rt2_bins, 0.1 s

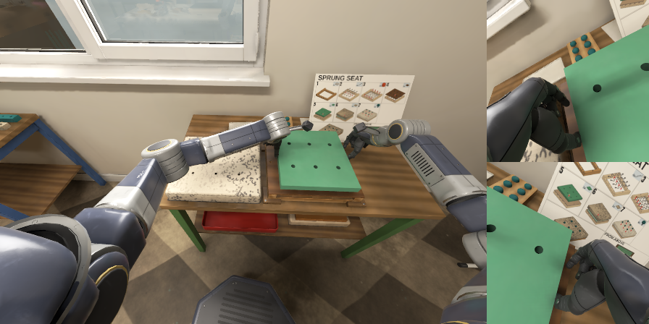R 671 -298 94, -1 15 -99, 100 4 0, 32, tips 16 15 125, 15 79 126, 6 43 74, -10 40 66, -21 39 59. L 628 -10 94, 4 -14 -99, -96 -27 0, 32, tips 16 -15 124, 15 -79 125, 6 -44 75, -10 -40 66, -21 -39 60. Base. Head 11 50. Camera 110 14 611, 63 13 -77, 19 -98 0

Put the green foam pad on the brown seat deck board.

0 128 127 128 128 128 128 169 128 128 128 128 128 128 128 128 128 128 128 128 128 128 128 128 130 128 128 128 128 168 128 128 128 128 128 128 128 128 128 128 128 128 128 128 128 128 128 128 128 128
